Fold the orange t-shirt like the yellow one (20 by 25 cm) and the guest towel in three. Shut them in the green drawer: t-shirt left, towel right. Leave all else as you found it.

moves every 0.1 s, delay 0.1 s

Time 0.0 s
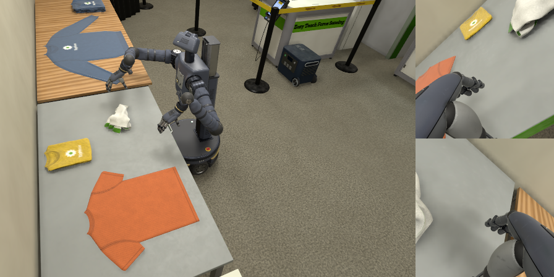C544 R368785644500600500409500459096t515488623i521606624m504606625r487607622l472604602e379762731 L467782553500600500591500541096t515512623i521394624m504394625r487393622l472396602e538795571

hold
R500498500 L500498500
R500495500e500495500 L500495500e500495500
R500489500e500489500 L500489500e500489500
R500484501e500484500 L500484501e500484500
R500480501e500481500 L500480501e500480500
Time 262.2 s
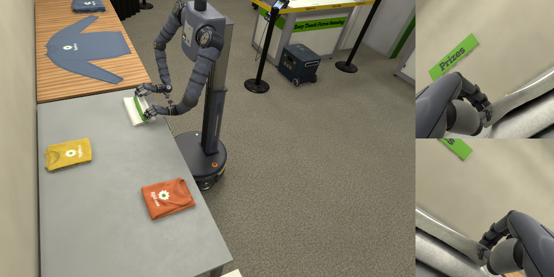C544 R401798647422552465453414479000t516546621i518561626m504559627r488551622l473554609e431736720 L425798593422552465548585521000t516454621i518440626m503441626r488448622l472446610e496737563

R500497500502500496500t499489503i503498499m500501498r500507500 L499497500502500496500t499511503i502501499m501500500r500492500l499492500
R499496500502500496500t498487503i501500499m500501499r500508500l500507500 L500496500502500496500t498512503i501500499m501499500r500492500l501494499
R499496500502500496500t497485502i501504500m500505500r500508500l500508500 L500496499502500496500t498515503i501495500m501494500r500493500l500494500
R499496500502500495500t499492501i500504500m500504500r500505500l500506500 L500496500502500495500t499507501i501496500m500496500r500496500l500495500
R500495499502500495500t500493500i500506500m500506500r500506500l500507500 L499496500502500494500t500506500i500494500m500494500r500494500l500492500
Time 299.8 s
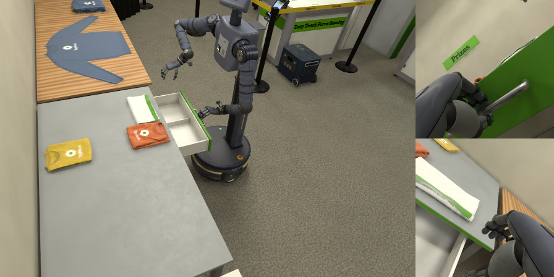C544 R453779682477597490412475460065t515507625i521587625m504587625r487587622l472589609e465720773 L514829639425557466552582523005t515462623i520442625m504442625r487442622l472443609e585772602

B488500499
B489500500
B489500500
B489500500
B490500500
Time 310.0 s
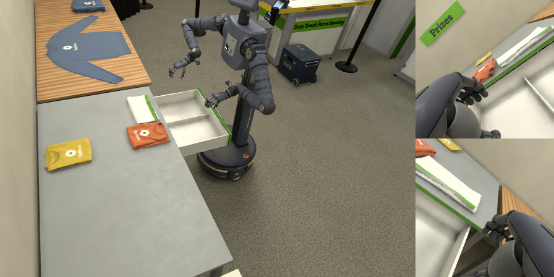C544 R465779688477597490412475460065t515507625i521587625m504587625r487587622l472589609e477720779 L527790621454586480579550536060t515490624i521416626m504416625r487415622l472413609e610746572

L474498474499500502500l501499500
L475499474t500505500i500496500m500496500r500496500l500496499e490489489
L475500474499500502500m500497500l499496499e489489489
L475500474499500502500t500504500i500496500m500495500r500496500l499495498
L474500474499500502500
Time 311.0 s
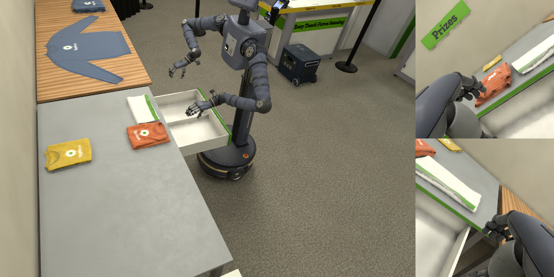C544 R465779688477597490412475460065t515507625i521587625m504587625r487587622l472589609e477720779 L499790594449583477576556534083t514502624i521404626m504404626r487404622l472404607e600737562

L471501478500500502500
L472501480499500502500t500504500i500496500m500496500r501496500l500496498
L471501481
L470502481t500503500i500497500m500496500r500497500l499496498
L470503481500500501500e480503501
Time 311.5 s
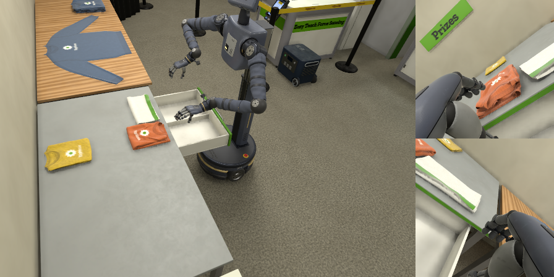C544 R465779688477597490412475460065t515507625i521587625m504587625r487587622l472589609e477720779 L483790582447581476574559533094t515508624i521398626m504399626r488399622l473401605e593738562

L470504482t500503499i500497499m500497500r500497500l499496498e480503502
L471505483i500497499e480504504
L474505485499500501500i500497499m500498500r500497500l500497498e481505505
L477505488t500501500
L481504491t500501500i500498499m500498500
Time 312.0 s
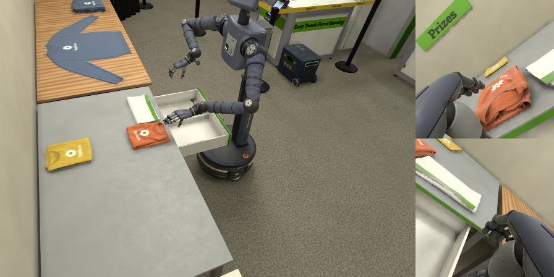C544 R465779688477597490412475460065t515507625i521587625m504587625r487587622l472589609e477720779 L468793573446580476573560533096t515511623i521396625m504395626r488394622l472398603e583740564

L485503492t500501500
L490502494
hold
hold
hold
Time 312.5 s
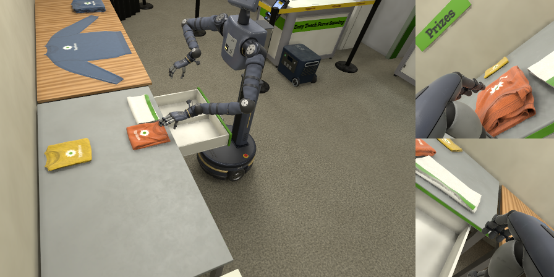C544 R465779688477597490412475460065t515507625i521587625m504587625r487587622l472589609e477720779 L462794570445580476573560533096t515512623i521399626m504394626r487393622l473399604e578741565

hold
L500500500
L499502500
L499505500
L499506500
L499506500500500501500
L498505500
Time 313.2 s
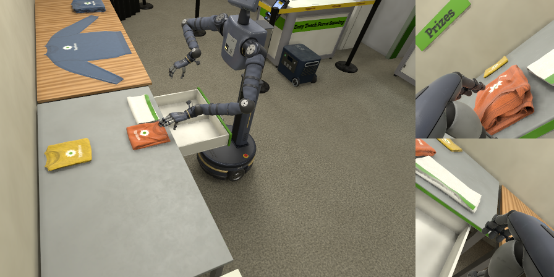C544 R465779688477597490412475460065t515507625i521587625m504587625r487587622l472589609e477720779 L462796570445580476573560533096t515512623i521399626m504394626r487393622l473399604e577742566

L499506500
L499506500
L499506499
L499505500499500501500
L499506500
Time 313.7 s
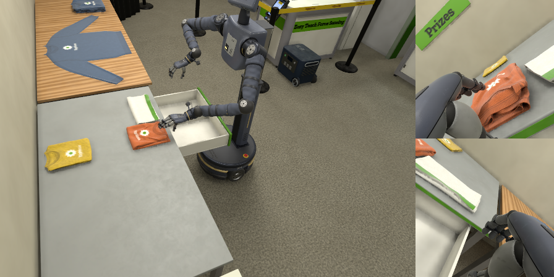C544 R465779688477597490412475460065t515507625i521587625m504587625r487587622l472589609e477720779 L461799570445580475573561533096t515512623i521399626m504394626r487393622l473399604e577744568

L499506500
L499505500
L500505500
L500505499
L499505499e497500500
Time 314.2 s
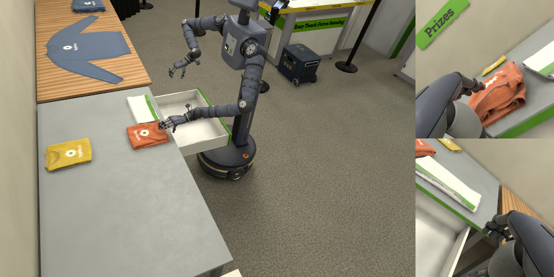C544 R465779688477597490412475460065t515507625i521587625m504587625r487587622l472589609e477720779 L461802570444579475572561532096t515512623i521399626m504394626r487393622l473399604e576746569

L499506500
L500506500
L500506501
L500505500
L500505500
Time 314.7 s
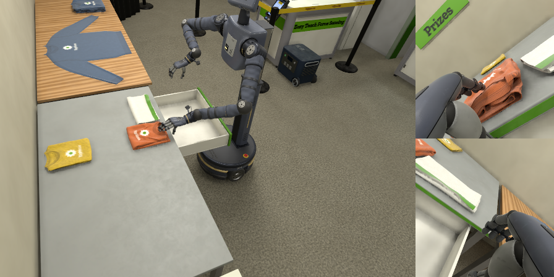C544 R465779688477597490412475460065t515507625i521587625m504587625r487587622l472589609e477720779 L460805570444579475572561532096t515512623i521399626m504394626r487393622l473399604e575747570

L500506499
L500506500
L500506501
L500506501
L500506500
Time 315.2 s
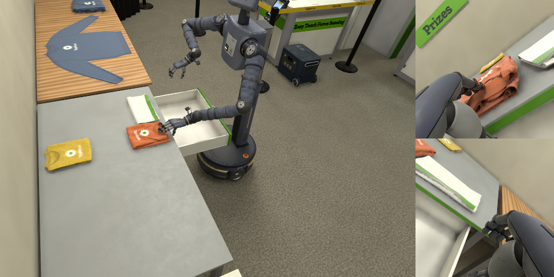C544 R465779688477597490412475460065t515507625i521587625m504587625r487587622l472589609e477720779 L460808570444579475572561532096t515512623i521399626m504394626r487393622l473399604e574749572

L500505500
L500505500
L500506500
L500506500
L500499500
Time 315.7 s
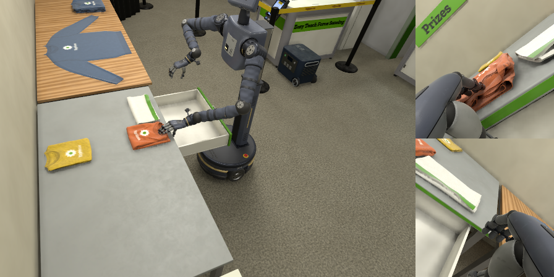C544 R465779688477597490412475460065t515507625i521587625m504587625r487587622l472589609e477720779 L460811570444579475572561532096t515512623i521399626m504393626r487393622l473399604e574750573

Li500495499
Li500495498
Li500497499
hold
hold
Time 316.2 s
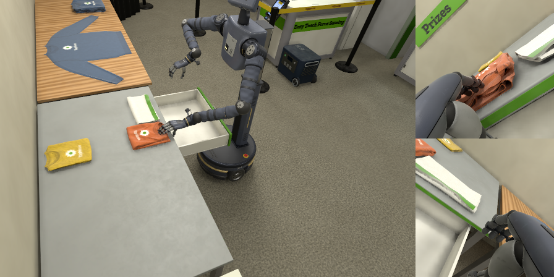C544 R465779688477597490412475460065t515507625i521587625m504587625r487587622l472589609e477720779 L460811570444579475572561532096t515512623i521394624m504393626r487393622l473399604e574750573

L501501500500500501500i500501500m500501500
L502502501499500503500t500499500r500503500l499499500
L503503501498500504500t500494502i500503501m500503500r500507500l499502501
L503503501498500505500t500498501i500502501r500502500l499499500
L504503501498500505500l500499499
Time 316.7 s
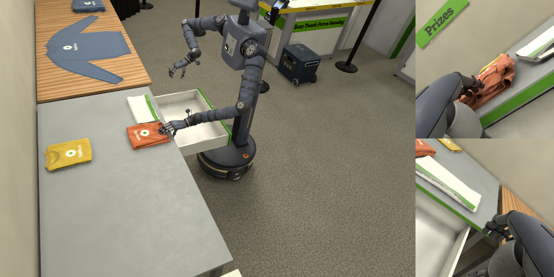C544 R465779688477597490412475460065t515507625i521587625m504587625r487587622l472589609e477720779 L461812570441577474570564531096t515510624i521395624m504395625r488397622l472399604e574751574

L505502502497500506500t500498501i500503501m500503500r500501500l500501500
L505502502497500507500t500496501m501500500r500505500l500503501
L506502503497500508500t500489502i500506501m500501500
L506501503496500508500t500497500i500503500m500505500
L506501502496500507500i500502499m500504500r500504500l499499500
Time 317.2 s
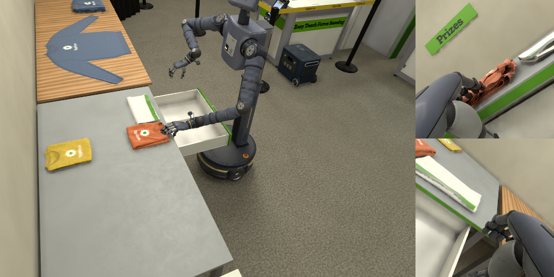C544 R465779688477597490412475460065t515507625i521587625m504587625r487587622l472589609e477720779 L463812571433568470562574528091t515504625i521401626m504397626r488401622l473405607e576754577

L505501502497500507500i500502499m500505500
L505501502498500506500t500496500i500504500m500505500r500505500l500501501
L505501503498500506500t500495499i500505500
L506500503497500506500t500494499i500505500m500505500r500505500l500504502
L505499503497500506500t500498499i500504500m500505500
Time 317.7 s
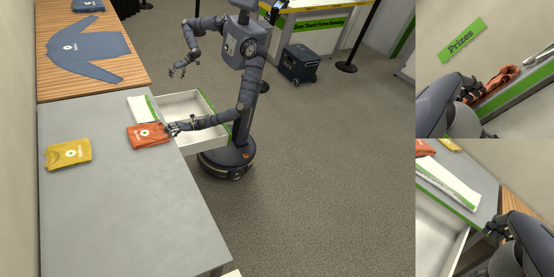C544 R465779688477597490412475460065t515507625i521587625m504587625r487587622l472589609e477720779 L466812572425557467552582524079t515499625i521407626m504405625r488407622l473407608e576757580

L505499502498500505500t500497500i500505500m500505500r500505500l500504501
L505499502498500504500t500496500i500504500m500505500l500503501
L505499502498500503500t500495500i500505500m500505500r500505500l500504500
L504498502499500503500t500496500i500504500m500505500l500503500
L503498502499500503500t500496500i500505500m500505500r500505500l500504500
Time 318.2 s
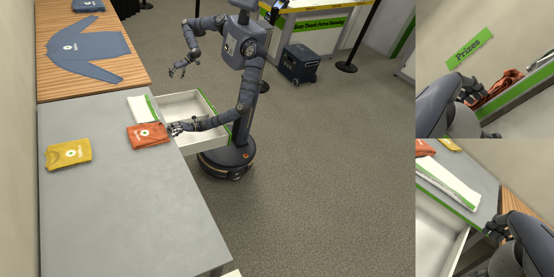C544 R465779688477597490412475460065t515507625i521587625m504587625r487587622l472589609e477720779 L468812573420549465545587520065t515493624i521414625m504413625r488414622l473412609e576758582

L503498501499500502500t500496500m500505500
L502498501499500502500t500496500i500504500m500505500r500504500l500504500
L502498501t500496500
L502498501t500494500i500504500r500503500l500503500
Lt501485498i500508499m500504499
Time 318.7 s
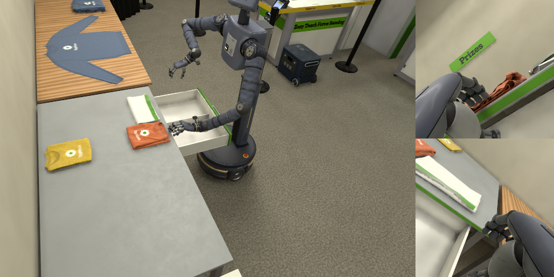C544 R465779688477597490412475460065t515507625i521587625m504587625r487587622l472589609e477720779 L469811574419545464541589519052t515487624i521420625m504420626r488420622l473418609e577759582

L501499500t500499500i500501500m500501500
hold
hold
Lt500502500
hold
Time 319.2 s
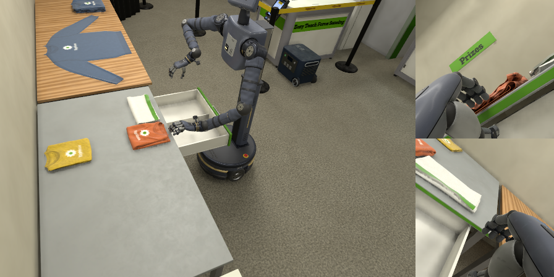C544 R465779688477597490412475460065t515507625i521587625m504587625r487587622l472589609e477720779 L470810574419545464541589519047t515484624i521422625m504422625r488422622l473420609e578758582

L500499500t500501500i500499500m500499500r500499500l500499500
L500498500
L500497500501500499500t500503500i500497500m500498500r500498500l500497500
L500496500501500497500r500498500
L500495499501500496500t500504500i500496500m500497500r500496500l500497500
L500493500502500496500m500497500l500497500
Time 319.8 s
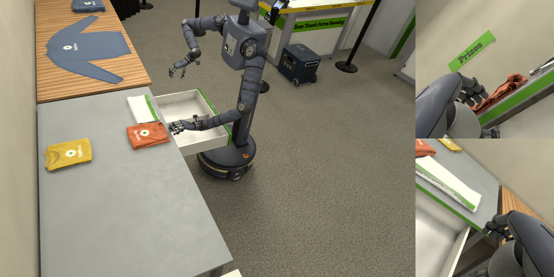C544 R465779688477597490412475460065t515507625i521587625m504587625r487587622l472589609e477720779 L470809574420548464544588519052t515487624i521420625m504420625r488419622l473417609e579758580

L499492500502500496500t500503500i500497500m500496500r500497500l500497500
L499493499502500496500t500504500i500497500m500496500r500497500l500497500
L499494499502500495500i500497500r500497500l500497500
L499494499502500495500t500504500i500496500m500496500r500496500l500497500
L499495500502500495500t501503500r500496500l500498499
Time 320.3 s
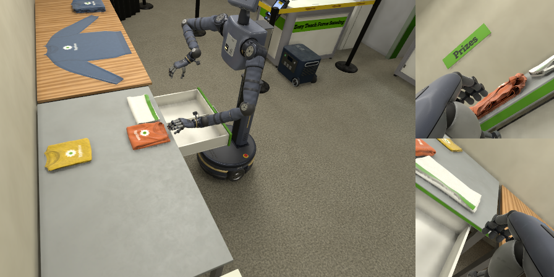C544 R465779688477597490412475460065t515507625i521587625m504587625r487587622l472589609e477720779 L470806574424556466551583523062t514492624i521415625m504414625r488414622l473411609e582755577

L498496499502500495500t501505500i500495500m500495500r500495500l500497499
L498498499502500495500
L497498499502500496500t500505500i500495500m500495500r500496500l499494498
L496499499502500495500t500504500r500497500
L495499497502500495500t500505500i500495500m500495500r500495500l499496498
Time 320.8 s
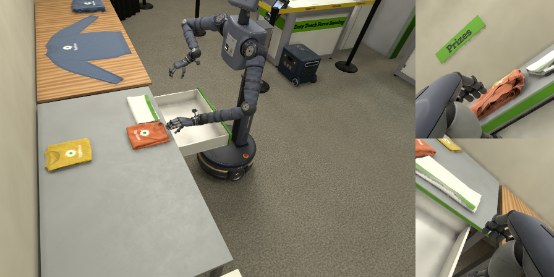C544 R465779688477597490412475460065t515507625i521587625m504587625r487587622l472589609e477720779 L469804573429563468558577526076t515498624i521408626m504407625r488407622l473406608e583753574

L494499497503500495500t500504500l500497499
L493498497503500495500t500505500i500495500m500495500r500495500l500495498
L492498497502500495500t500504500m500496500r500496500
L492499496502500496500t500504500i500496500m500496500r500495500l500496498
L492500496502500496500t500504500i500496500m500496500r500496500l499496498
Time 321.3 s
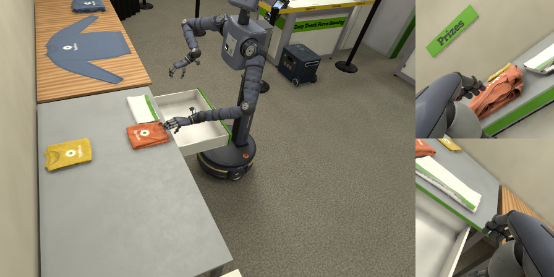C544 R465779688477597490412475460065t515507625i521587625m504587625r487587622l472589609e477720779 L465804572436571471565570529090t515506624i521400626m504401626r488400622l473401605e581751573

L492501497502501496500t500503500m500496500r500496500
L492502497501500497500t500503499i500497499m500496500r500496500l500497498
L493507497501500497500i500497499
L494511497t500502500i500496499m500497500r500498500l500497499
L495512498501500498500
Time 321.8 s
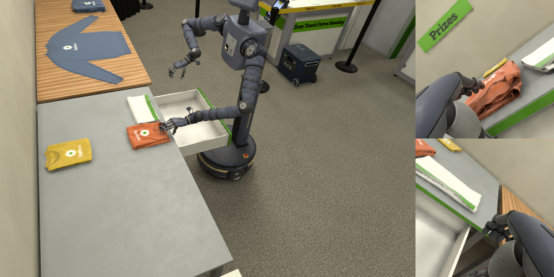C544 R465779688477597490412475460065t515507625i521587625m504587625r487587622l472589609e477720779 L461806570440575473569566531096t515511623i521396625m504395626r487394622l473399604e577751573

L496509498
L497505499t500501500
Ll500501501
Ll500500501
hold
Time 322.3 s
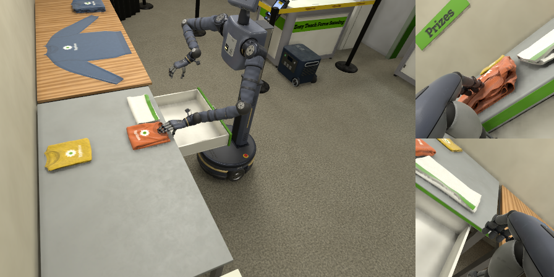C544 R465779688477597490412475460065t515507625i521587625m504587625r487587622l472589609e477720779 L460810570441577474570564531096t515512623i521394624m504393626r487393622l472396602e575752575

hold
L500501500
L500503500e498498499
L500503500
L500503499
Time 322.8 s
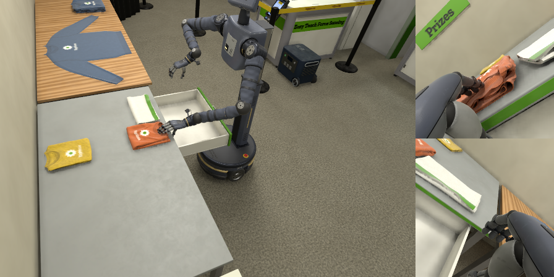C544 R465779688477597490412475460065t515507625i521587625m504587625r487587622l472589609e477720779 L460811570441577474570564531096t515512623i521394624m504393626r487393622l472398603e574752575

L500503500
L501503500
L501503500
L500504500
L500504500
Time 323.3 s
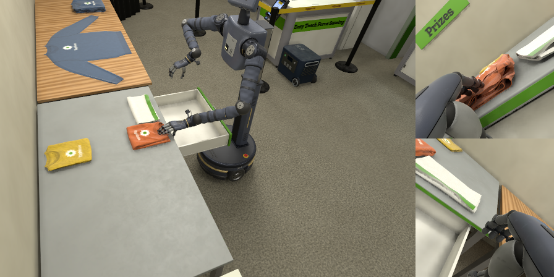C544 R465779688477597490412475460065t515507625i521587625m504587625r487587622l472589609e477720779 L460812569441576474570564531096t515512623i521394624m504393626r487393622l472398603e574752575

L500503500m500501500
L500503500
L500504500
L500504500m500502500
L500504500
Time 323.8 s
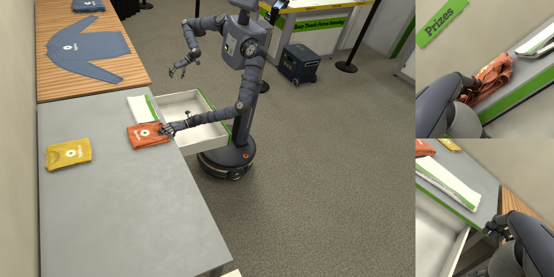C544 R465779688477597490412475460065t515507625i521587625m504587625r487587622l472589609e477720779 L460814569441576474570565531096t515512623i521393624m504392625r487393622l472398603e573753576

L500505500
L500505500m501504500r500501500
Li500502501
Lr500501500
L500504500i500503501m500505501
Li500503501m500506502
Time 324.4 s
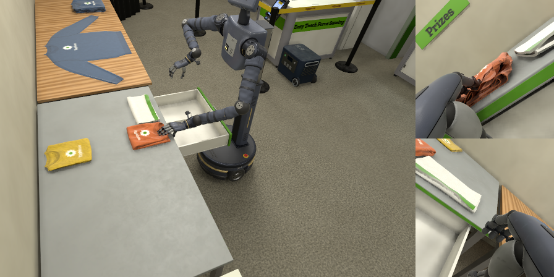C544 R465779688477597490412475460065t515507625i521587625m504587625r487587622l472589609e477720779 L460814569440576473569565531096t515512623i521393624m504391624r487392621l472397603e573753577

Li500503501r500502500
Lm500506502
L502505500t500499500i500503501m500507501r500503500
L504506501500500500500m500508501
L506507502499500502500t500498501i500505502m500510501r500505501l499500500
L508507504498500504500m500510501
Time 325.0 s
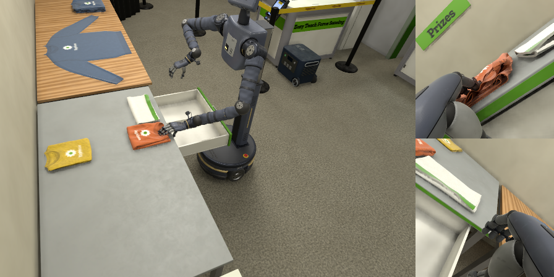C544 R465779688477597490412475460065t515507625i521587625m504587625r487587622l472589609e477720779 L460814570439574473568567530096t515511623i521395624m504393625r487394621l472397603e573754577

L510507504498500505500t500494502i500503501m500503501r500507501l500503502
L509506504498500505500t500490502i500504501r500505500
L507505503499500504500t500497501m500501501
L505505503499500503500t500494501i500505501m500504500r500504500
L504504502499500502500t500485502i500510503m500507501l500501500
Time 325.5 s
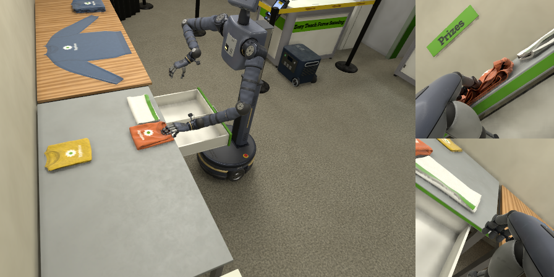C544 R465779688477597490412475460065t515507625i521587625m504587625r487587622l472589609e477720779 L463815571432567469561575527094t515504625i521397625m504394625r487398621l472401605e575756579

Lt500477502i499514504m500509501r500504501
Lt500507498i500503500m500505500r500502501l500499500
L501504501t500508499i500504501m500501500r500503501l500500501
Lt500516497i500498499m500502499r500501500l500499500
Lt500502499i500503501m500502500r500505500l500502501
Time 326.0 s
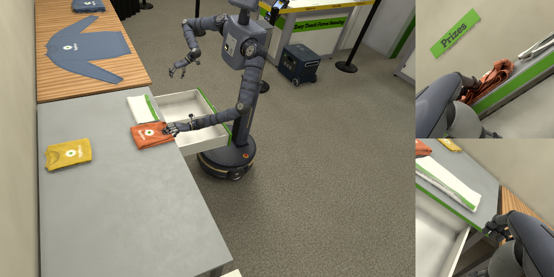C544 R465779688477597490412475460065t515507625i521587625m504587625r487587622l472589609e477720779 L464815571431565469559576526086t515499626i521398625m504396625r487399621l472401605e576757580

Lt500492501i500508502m500505501
Lt500504500i500504501m500505501r500501501l500499499
Lt500507499i500504500m500506501r500501501
L501504500501501500500i500501500m500501500r500503501l500499500
L502504501t500496500i500503501m500502500r500505500l500502501
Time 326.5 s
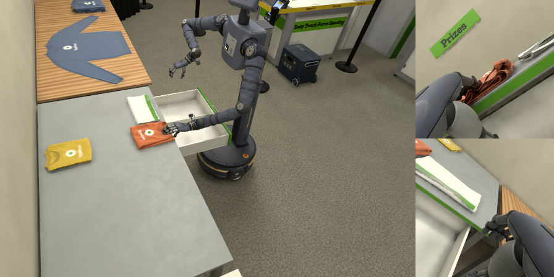C544 R465779688477597490412475460065t515507625i521587625m504587625r487587622l472589609e477720779 L464815571431565469559576526090t515503625i521398625m504397625r487399621l473401605e576757580

L503504501500500501500t500498499i500506500m500506500r500504500l500502501
L504503502499500501500m500506500l499500500
L505503502499500502500t500499499i500506500m500506500r500505501l500502501
L506503502499500503500i500506501m500506501
L506503503499500503500t500496500i500508501m500506501r500506500l500504502
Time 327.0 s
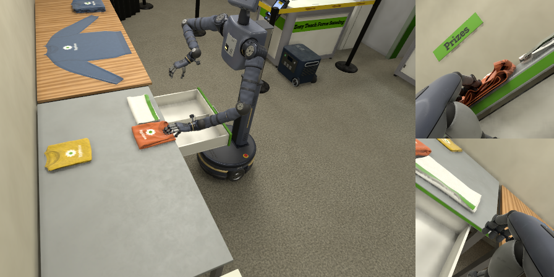C544 R465779688477597490412475460065t515507625i521587625m504587625r487587622l472589609e477720779 L465815572428561468556579525086t515501624i521401624m504400625r487402621l472403606e576757580

L506503503499500503500m500506501
L506502502499500503500t500495500i500508500r500506500
L505502502499500502500i500507501m500505500r500506501l500503501
L505502502499500502500t500495501i500508501m500510500r500507501l500504501
L505502502499500503500t500493501i500506501m500501500l500503501
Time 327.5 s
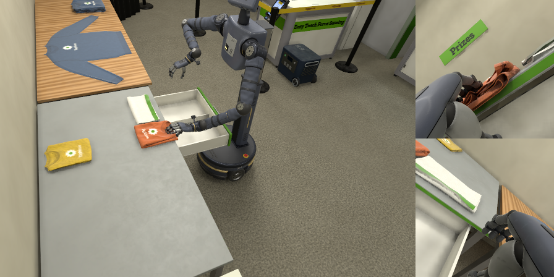C544 R465779688477597490412475460065t515507625i521587625m504587625r487587622l472589609e477720779 L467814573424556466551583523075t515495624i521407625m504405625r487407621l472408608e577758581

L505502503499500502500t500499500i500502500m500501500r500501500l500502501
L505501503499500502500t500497500i500505500m500508500r500505500l500504501
L504500502t500498500i500511500m500512500r500511500l500506500
L504500501500500502500t500497500i500506500m500512500l500504500
L504501501t500497500i500506500m500511500r500505500l500504500
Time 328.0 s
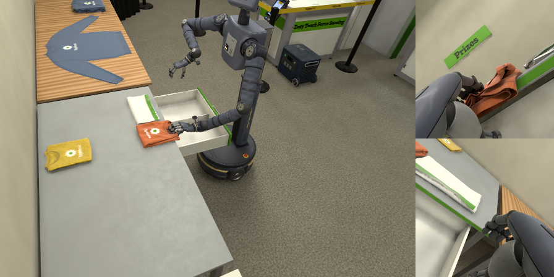C544 R465779688477597490412475460065t515507625i521587625m504587625r487587622l472589609e477720779 L469813574422551465547586521063t515490625i521413625m504412626r487414622l473415609e578759582

L503501501i500506500m500505499r500505500l500504500
L502501501t500497499m500500499l500504500
L501500500t500497499i500505500r500505500l500504500
L501500500t500496500i500505500r500505500l500504500
L501500500t500496500i500505500
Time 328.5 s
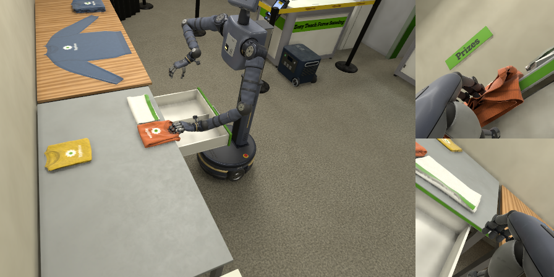C544 R465779688477597490412475460065t515507625i521587625m504587625r487587622l472589609e477720779 L470812574421551465546586521055t515486624i521417625m504414625r487417622l473421609e579759582

L501500500i500505500r501505499l500503500
L501500500t500496500i500505500r501505499
L501500500i500505500r500505500
Li500505500r500505500
Li500505500r500505500
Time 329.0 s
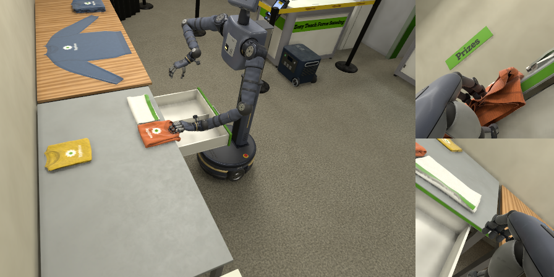C544 R465779688477597490412475460065t515507625i521587625m504587625r487587622l472589609e477720779 L470811574421551465546586521048t516480624i521421626m504414625r487421622l473425609e579758581

Li500505500r500505500
Li500506499
Lt500493499m500503500r500502500l500497500
Lt501480495i500512498m500506499
Lt503469490i499518496m500510499l500498500
Li499519496m500509499r500504499l500502500
Lt501489497i499517497m500507500r500506499l500504500
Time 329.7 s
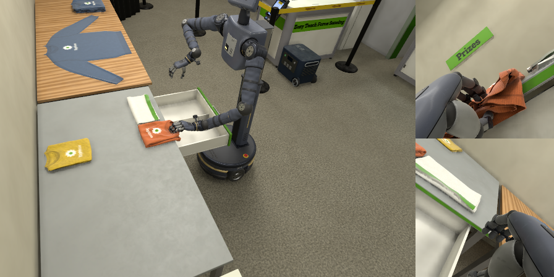C544 R465779688477597490412475460065t515507625i521587625m504587625r487587622l472589609e477720779 L470811574421550465545587521016t517455618i521427625m504422624r487423622l473422609e579758581

Lt499503503i500513498r500507500l500506500
Lt498508504i500511498m500502500r500506500l500505500
Lt498509504i500510499r500506500l500504500
Lt499509503i500508499l500503500
Lt499508503i500507500m500500501r501502499
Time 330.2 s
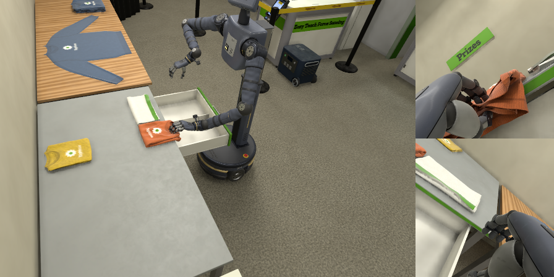C544 R465779688477597490412475460065t515507625i521587625m504587625r487587622l472589609e477720779 L470810574421550465545587521017t516458620i521428625m504425625r487427622l473429609e579758581

Lt500507502i500506499r501503499
Li500506499r500502499
Lt500504501i500506499r500501500
hold
Lt500502501
Lt500502500i500506499m500500499
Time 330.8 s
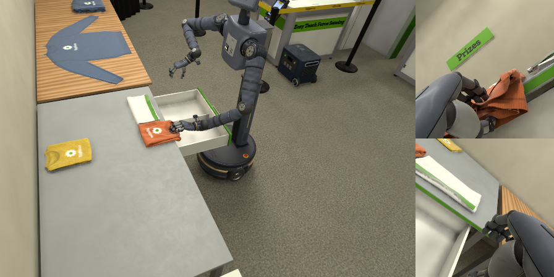C544 R466779688477597490412475460065t515507625i521587625m504587625r487587622l472589609e477720779 L470810574421550465545587521029t515469624i521427626m504424626r487426622l473431609e579758581

L500503500500500499500t500502500i500505499m500501499
L499501500t500503501i500502500m500503500r500504499
L499499500m500510501r500506499
L500498500500501499500t500496499i500505499m500501500l500499500
L501498500t501487497i499510498m500502499r500505500l500501500
L501498501t501481494i499512497m500503498r500505500
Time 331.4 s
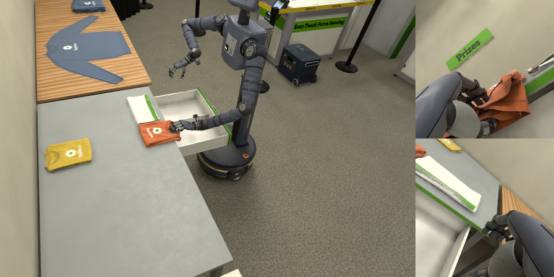C544 R465779688477597490412475460065t515507625i521587625m504587625r487587622l472589609e477720779 L470809574421550465546587520027t515470624i521430625m504427626r487430622l473430609e580758580

L500498501t501486496
L501497500l499501500
L501496499i500507499m500502500l499502500
L500496499r500502500l500502500
L499497500t500497499i500506499m500502500r500503500l500502500
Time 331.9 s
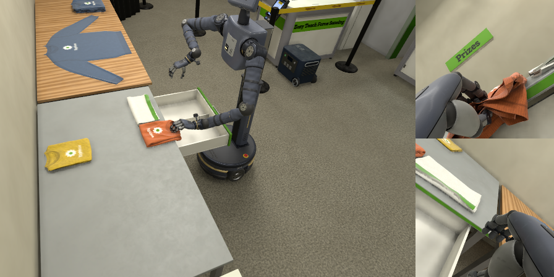C544 R465779688477597490412475460065t515507625i521587625m504587625r487587622l472589609e477720779 L470808574421550465546586520007t516455620i521437624m504431624r487434622l472433609e581757579

Lt500496499i500506499m500502500l500502500
Li500506498m500502499
Lt501495498i500507498m500502499r500502500l500502500
Lm500502500
Lr500502499
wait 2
Lt500495498r500502500
Lm500502499
Li499507498
hold
Lt500494498
hold
